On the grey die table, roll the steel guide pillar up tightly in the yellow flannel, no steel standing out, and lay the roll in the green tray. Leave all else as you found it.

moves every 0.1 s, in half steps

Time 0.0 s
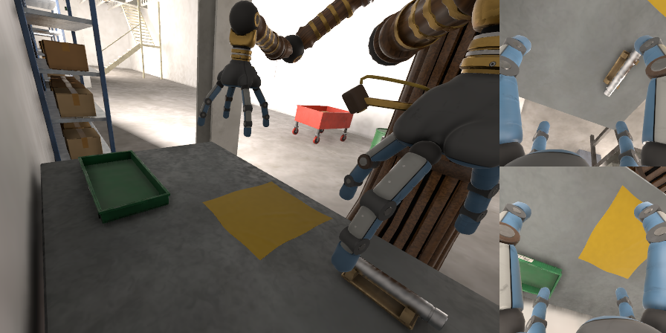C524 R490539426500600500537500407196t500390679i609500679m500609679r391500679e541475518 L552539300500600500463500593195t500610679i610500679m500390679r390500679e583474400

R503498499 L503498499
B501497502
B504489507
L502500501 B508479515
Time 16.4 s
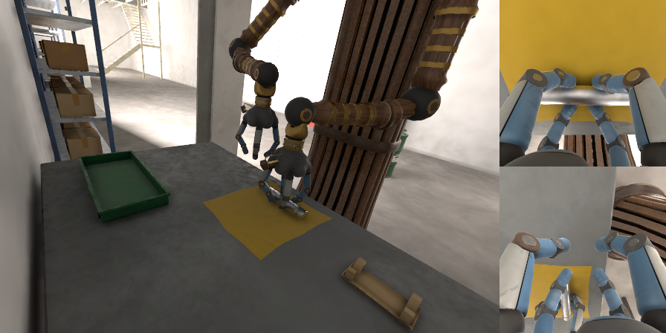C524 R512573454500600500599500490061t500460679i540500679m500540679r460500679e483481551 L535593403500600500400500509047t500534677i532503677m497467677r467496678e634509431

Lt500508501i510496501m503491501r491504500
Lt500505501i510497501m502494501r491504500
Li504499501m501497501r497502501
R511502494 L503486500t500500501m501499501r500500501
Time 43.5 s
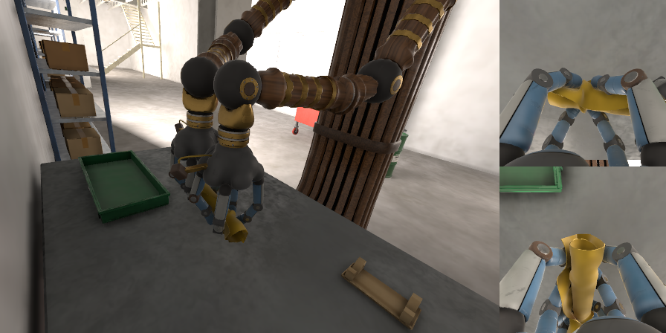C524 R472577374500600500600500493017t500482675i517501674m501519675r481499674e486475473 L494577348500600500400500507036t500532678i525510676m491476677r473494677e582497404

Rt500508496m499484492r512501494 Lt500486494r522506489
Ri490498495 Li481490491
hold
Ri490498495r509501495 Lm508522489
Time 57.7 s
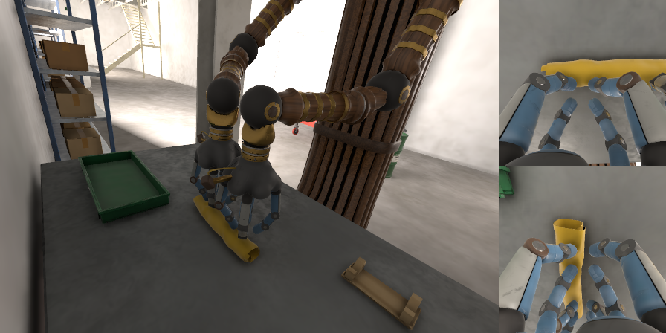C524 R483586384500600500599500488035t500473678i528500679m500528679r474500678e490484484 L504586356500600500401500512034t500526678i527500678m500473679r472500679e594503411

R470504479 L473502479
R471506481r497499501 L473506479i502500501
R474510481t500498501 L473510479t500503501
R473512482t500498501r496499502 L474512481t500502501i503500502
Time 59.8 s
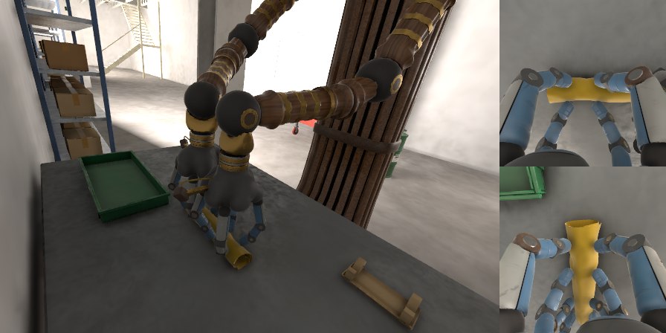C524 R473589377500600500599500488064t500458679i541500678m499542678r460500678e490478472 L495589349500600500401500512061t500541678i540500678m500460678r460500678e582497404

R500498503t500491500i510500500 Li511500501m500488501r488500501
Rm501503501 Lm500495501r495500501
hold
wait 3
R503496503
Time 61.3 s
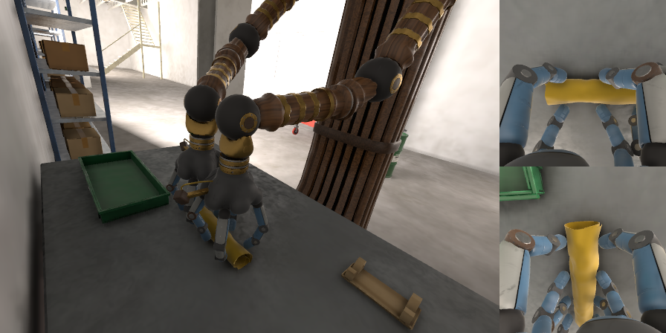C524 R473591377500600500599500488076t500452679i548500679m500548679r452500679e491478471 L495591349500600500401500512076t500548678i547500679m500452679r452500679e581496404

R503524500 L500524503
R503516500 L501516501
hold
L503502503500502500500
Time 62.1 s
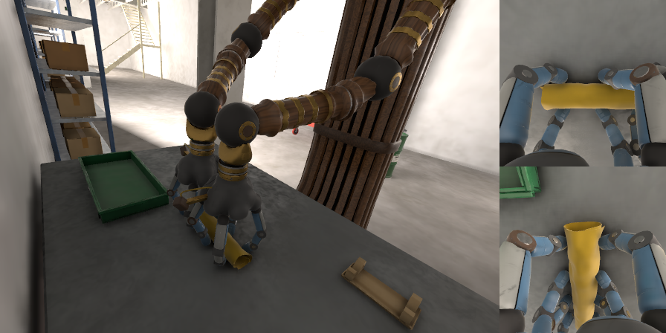C524 R474594376500600500599500488069t500456679i545500679m500544679r455500679e493478469 L494594349500600500401500513070t500545679i544500679m500455679r455500679e580496403

R503502503t500512500i489500500m500489500r512500500 Lt500487500i488500500m500512500r512500500
Rt500512500i489500500m500488500r512500500 Lt500487500i488500500m500512500r513500500
Rt500505500i489500500m500489500r510500500 Lt500498499i497500499m500503499r503500499
Rt500506500i495500500m500495500r505500500 Lt500491496i487500495m500513495r514500495
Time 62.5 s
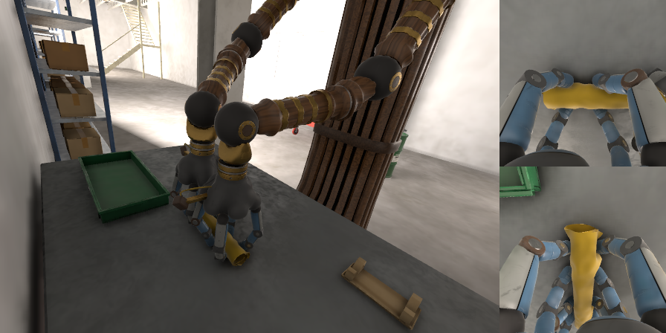C524 R474594376500600500599500488050t500466680i535501680m501536680r466499680e493477468 L494594350500600500401500513051t500535680i534501679m499464680r464500680e580496403

Rt500503499i493499499m499499499r506501499 Lt500484493i478499490m501523490r523500490
Rt500508497i491499496m499490496r510501496 L503500500t500481492i475499488m501526488r527500488
Rt500514494i481498492m499480492r518501492 Li478497489
Rt500519491i473498487m499472487r526501487 Lm506522490
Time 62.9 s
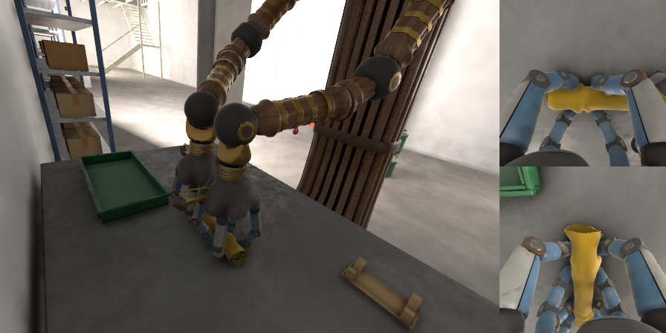C524 R474594376500600500599500488047t500469679i533504679m502535679r470498679e493477468 L494595350500600501401499513042t500531678i527506676m493470677r468495678e580496403

Rm499472487 Li482495491
R500502506
L504498501
hold
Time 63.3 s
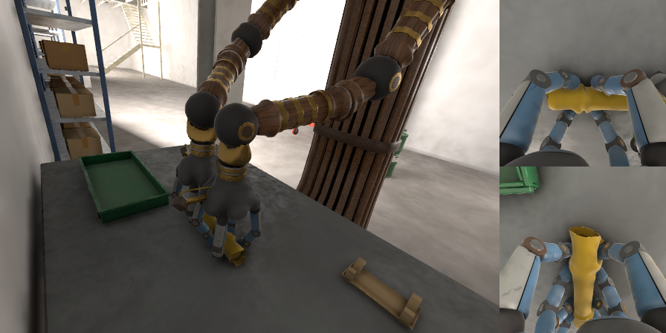C524 R474594375500600500599500488043t500470678i529508678m503533678r473496678e493477468 L494595350500600501401499512040t500531678i526507676m493471677r469495678e580496403

R500500506i479492489
L504498501
R500492506 L504490501
R499480507 L504478501
R497466506 L504464501
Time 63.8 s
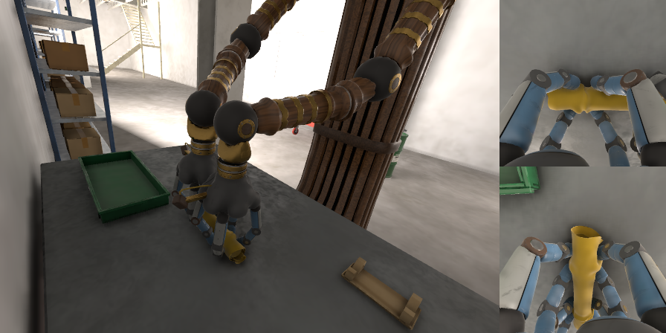C524 R474593376500600500599500488042t500471678i529508677m504532678r473496678e492478469 L494593350500600501401500512040t500531678i526507676m493471677r469495678e580496403

R497456503 L503454500
R499448504 L504448501
R499444504500502500500e477488509 L503444500
R497444503e476486507 L503444500
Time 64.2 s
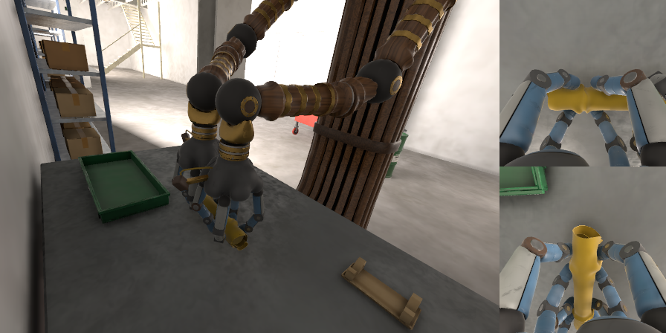C524 R475583376500600500599500488041t500471678i529508677m504532678r473496678e489478474 L494583350500600500401500513040t500531678i526507676m493471677r469495678e582497405

R496446501 L501446499
R497460503 L503462500
L503480500
hold
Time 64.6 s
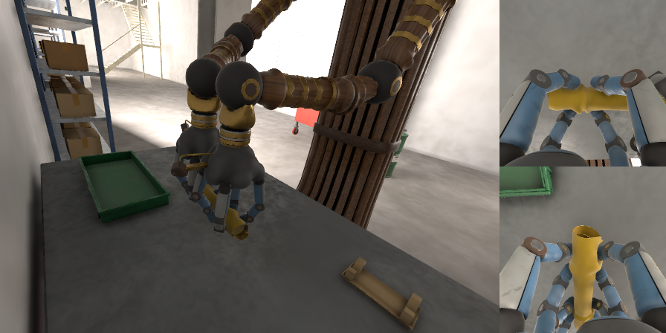C524 R474577376500600500599500488042t500471678i529509677m504532678r473496678e486477476 L494577350500600500401500512040t500531678i526507676m493471677r469495678e583498405

L504492499
hold
hold
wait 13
B501499500
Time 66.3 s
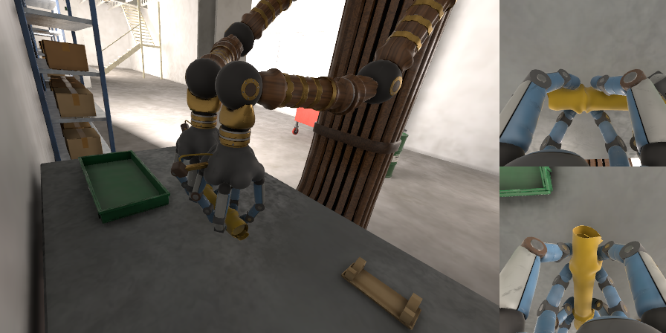C524 R474577376500600500599500488041t500471678i528508677m504532678r473496678e486477476 L494577350500600500401500512040t500531678i526507676m493471677r469495678e583498405

B501497499
B502496499
B503495498
B503493498
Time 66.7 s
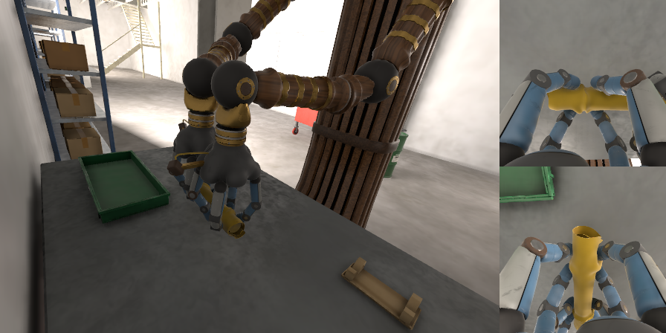C524 R473577377500600500599500487041t500471678i529509677m504532678r473496677e484477477 L492577351500600500401500513040t500531678i526507676m493471677r469495678e581498406

B503492498
B504492498
B504491497
B504491497
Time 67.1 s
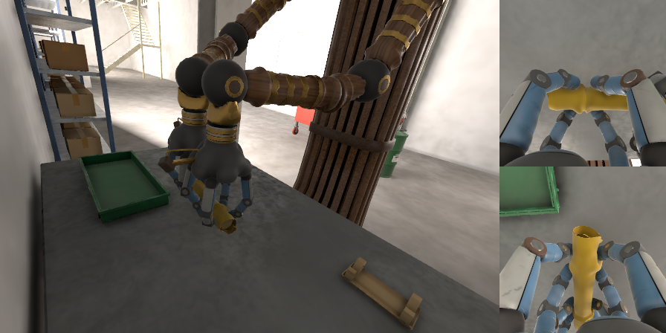C524 R467577380500600500599500487041t500471678i529509677m504532678r473496677e481477480 L487577354500600500401500514040t500531678i526507676m493472677r469495678e577498408

B504491498
B505491498
B504491497
B504492497
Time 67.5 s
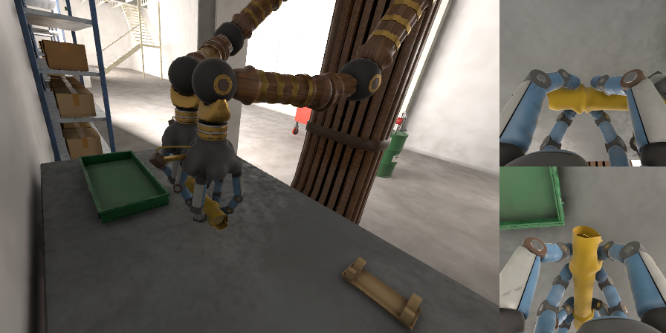C524 R463577383500600500599500486041t500471678i529509677m504532678r473496677e477477482 L482577356500600500401500514040t500531678i526507676m493472677r469495678e572498410

B503493498
B503494499
B502496499
B501497499
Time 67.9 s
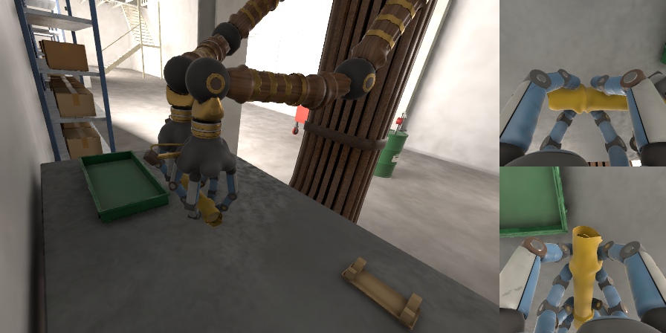C524 R460577385500600500599500485041t500471678i529509677m504531678r473496677e474477484 L479577358500600500401500515040t500531678i526507676m493472677r469495678e569498411

hold
hold
B501499500
B502497499
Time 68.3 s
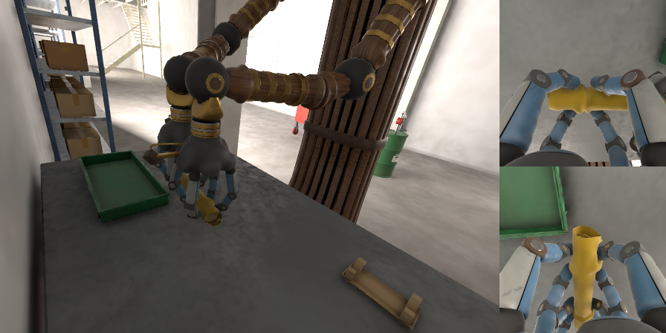C524 R460577385500600500599500485041t500471678i529509677m504531678r474496677e474477485 L478577359500600500401500515040t500531678i526507676m493472677r469495678e569498412

B502495499
B503494498
B503493498
B504492498
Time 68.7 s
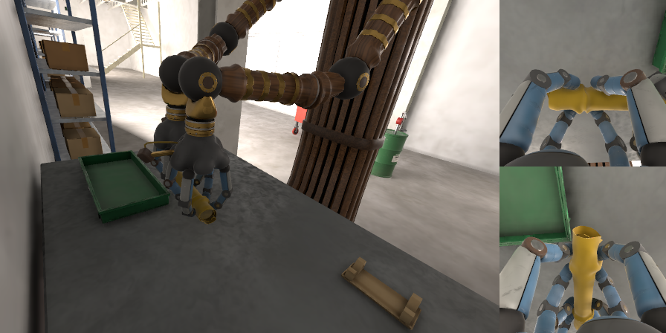C524 R457577387500600500599500485041t500471678i529509677m504531678r474496677e471477487 L475577360500600500401500515040t500531678i526507676m493472677r469495678e566498413

B504492498
B504492497
B504491497
B504490498
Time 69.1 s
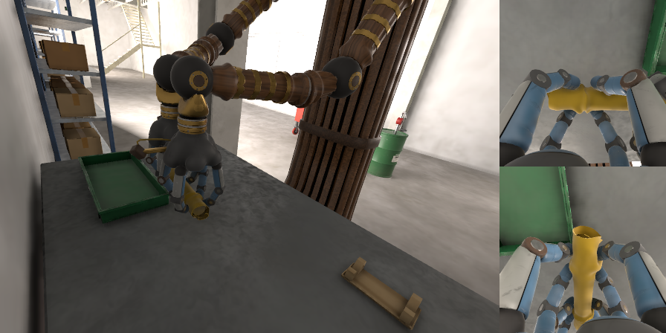C524 R452577390500600500599500484041t500471678i529509677m504531678r474496677e467477489 L470577364500600500401500516040t500531678i526507676m493472677r469495678e562498415

B504491498
B504492497
B504492497
B503493498
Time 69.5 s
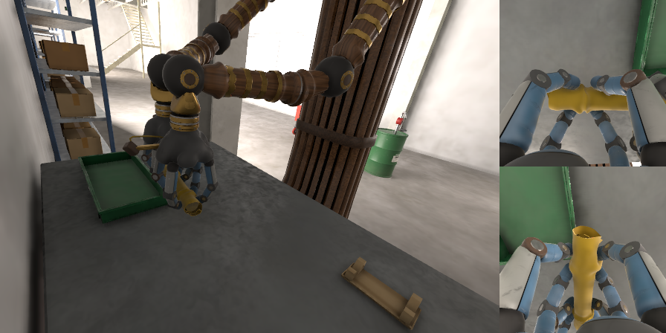C524 R447577393500600500599500483041t500471678i529509677m504531678r474496677e464477492 L465577366500600500401500517040t500531678i526507676m493472677r469495678e557498417

B503495499
B502496499
B501497499
hold
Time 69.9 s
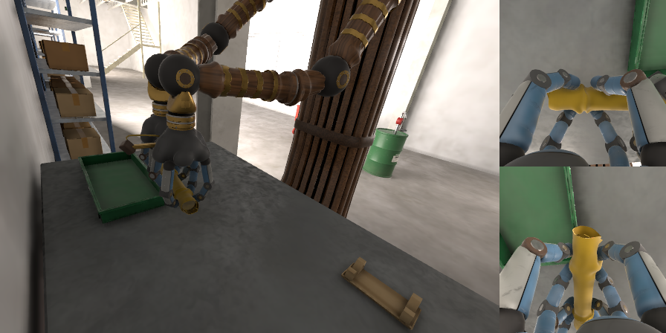C524 R445578394500600500599500483041t500471678i529509677m504531678r474496677e462477494 L464577368500600500402500517040t500531678i526507676m493472677r469495678e555498419

hold
B501498500
B502497499
B502495499
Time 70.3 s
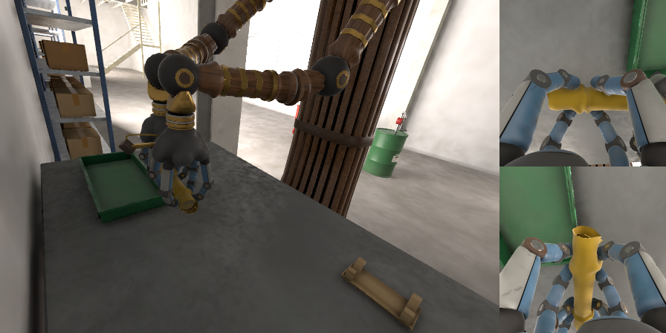C524 R445577395500600500599500483041t500471678i528509677m504531678r474496677e461477494 L463577368500600500402500517040t500531678i526507676m493472677r469495678e554498419

B503494498
B504493498
B504492498
B504491498
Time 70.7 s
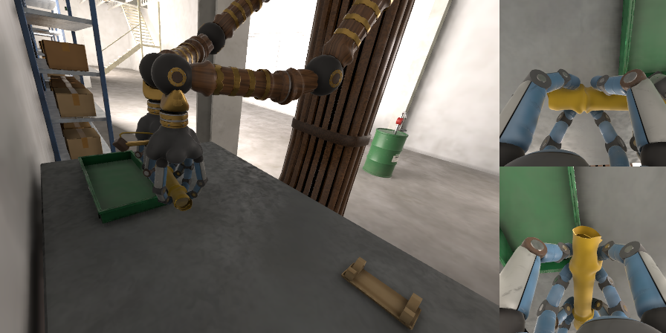C524 R440578397500600500598500482041t500471678i528509677m504531678r474496677e458477496 L458577370500600500402500518040t500531678i526507676m493472677r469495678e551498421

B504491497
B504491497
B504491497
B504491498
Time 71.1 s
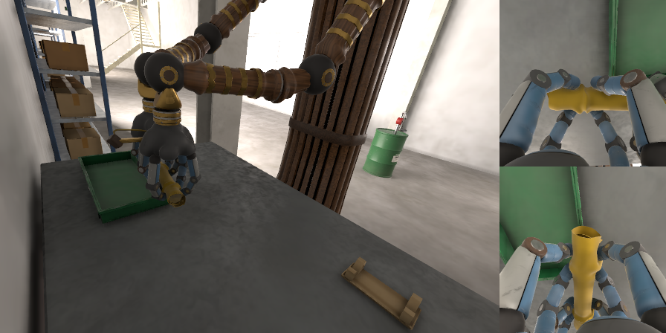C524 R436577400500600500598500482041t500471678i529509677m504531678r474496677e454477500 L454577373500600500402500519040t500531678i526507676m493472677r469495678e546498423

B504492498
B504493498
B503493498
B502494498
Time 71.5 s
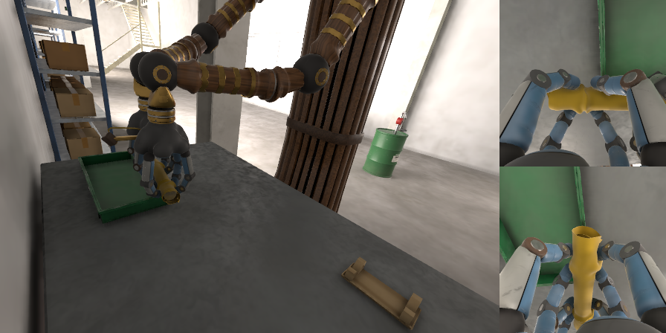C524 R432578403500600500598500481041t500471678i529509677m504531678r474496677e451477502 L450577376500600500402500519040t500531678i526507676m493472677r469495678e543498425

B502496499
B502498499
hold
B500499500
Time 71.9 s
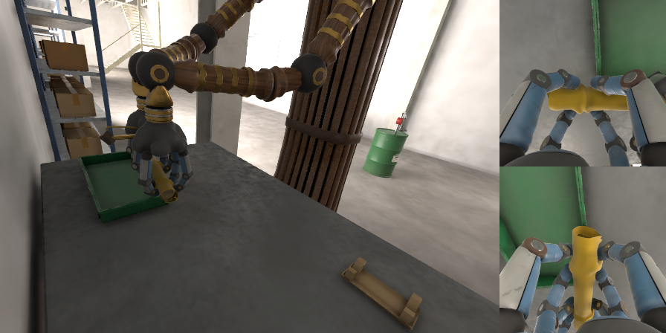C524 R431578404500600500598500481041t500471678i529509677m505531678r474496677e450477503 L448577377500600500402500520040t500531678i526507676m493472677r469495678e541498426

B500498500
B502496499
B503495498
B503493498
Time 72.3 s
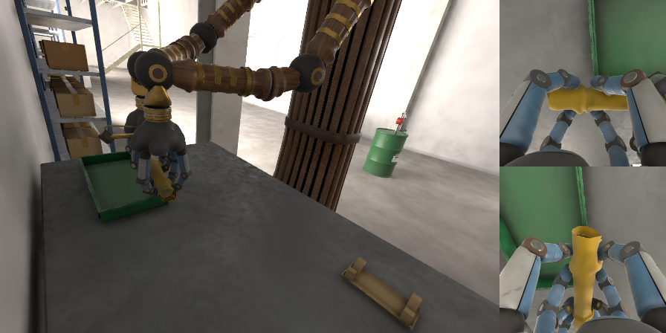C524 R430577405500600500598500480041t500471678i529509677m505531678r474496677e448477504 L447577378500600500402500520040t500531678i526507676m493472677r469495678e540498426

B503492498
B504491498
B504491498
B504491497
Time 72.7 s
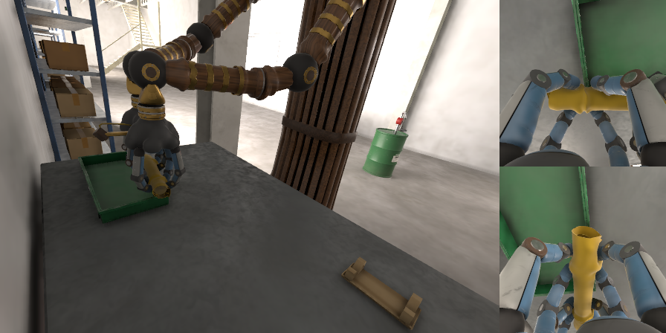C524 R425577408500600500598500480041t500471678i529509677m505531678r474496677e445477507 L442577381500600500402500521040t500531678i526507676m493472677r469495678e536498429

B504492497
B504492498
B504492498
B503493498
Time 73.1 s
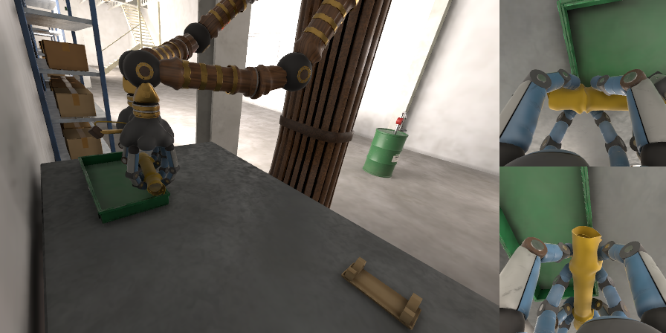C524 R421577411500600500598500479041t500471678i529509677m505531678r474496677e441477510 L438577384500600500402500521040t500531678i526507676m493472677r469495678e532498431

B502495498
B502497499
hold
hold
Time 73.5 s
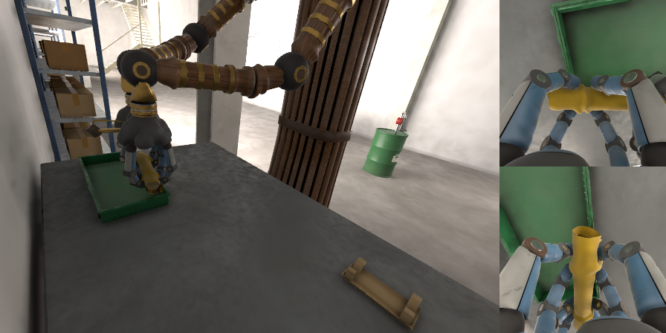C524 R419577413500600500598500479040t500471678i529509677m505531678r474496677e440477511 L436577385500600500402500522040t500531678i526507676m493472677r469495678e530498432

hold
R503496503500500500500 L503496503500500500500
hold
L502494501
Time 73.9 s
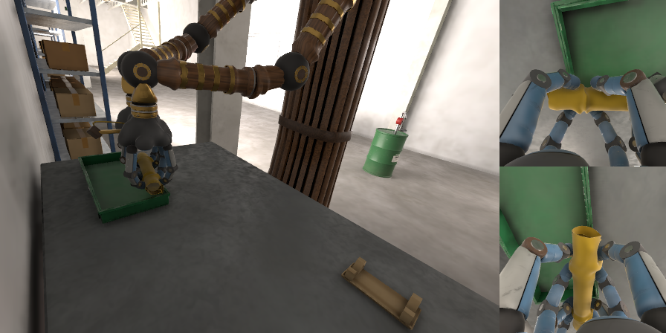C524 R420578413500600500598500479040t500471678i529509677m505531678r474495677e440477511 L436578385500600500402500521039t500531678i526507676m493472677r470494678e530498432

hold
hold
R470496509500496500500 L478496511500496500500
R441496516500492500500 L454498522500492500500
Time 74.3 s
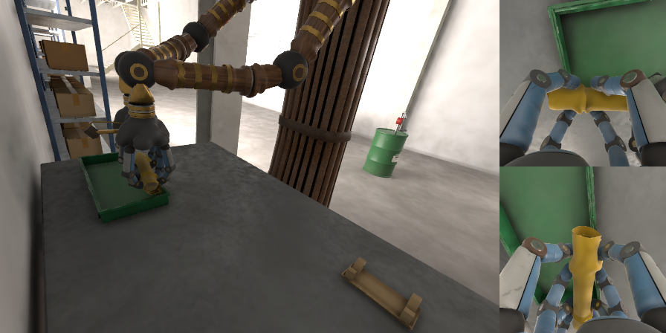C524 R416578413500600501598500481040t500471678i529509677m505531678r474495677e440476510 L433578387500600500402500519039t500530678i526507676m493472677r470494678e528497432

R423496522497490500500t500515493 L437496527499490502500
R420498523497488500500 L435496530499488502500
R419498524499488502500 L434496531500488500500
R423496522499488502500 L436498531500490500500
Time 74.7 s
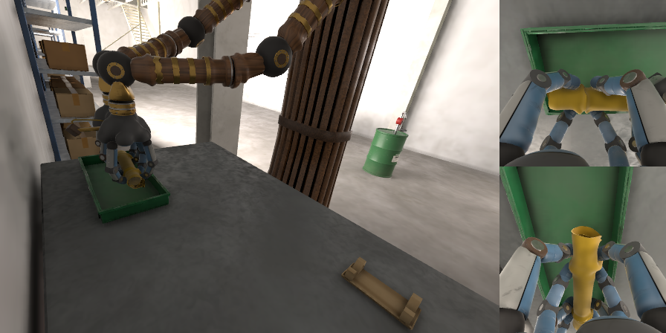C524 R398580418500600500600500491040t500472678i528509677m505531678r474495677e436472509 L418580392501600500400501510039t500530678i526507676m493472677r470494678e515489431

R432506520500490500500m495477489 L446502526500490503500
R445516517500492500500i480491490r519505490 L457514522500492503500
R468528510 L476528514
R491536505 L495536506
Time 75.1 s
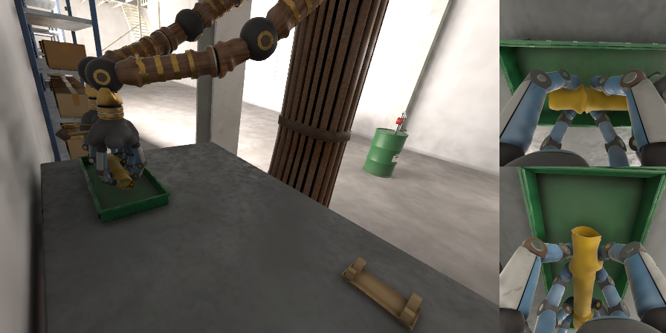C524 R388586420502600500600498496039t500472678i529509677m505531678r475495677e436467501 L409586396501600500400501504039t500531678i526507676m493472677r469494678e503479429

R505532507499500504500t500514493m495478489r518505490 L509532505499500502500
R512522510i480491491r517505491 L513522506
R514516514i481491491m495478490 L515516510
R514512514 L517512511
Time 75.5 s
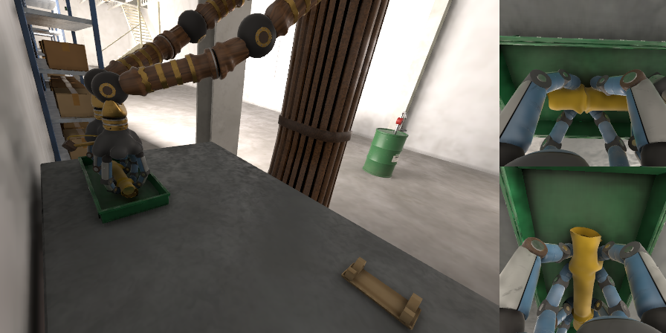C524 R390593422500600500600500496039t500472678i529509677m505531678r475495677e440469498 L411592398500600500400500504039t500531678i526507676m493472677r469494678e501478429

R510506510m495479490 L512504507
hold
hold
Rt500513493i482493491m496480490r516504491 L506498499i484496492m504519491r521504490
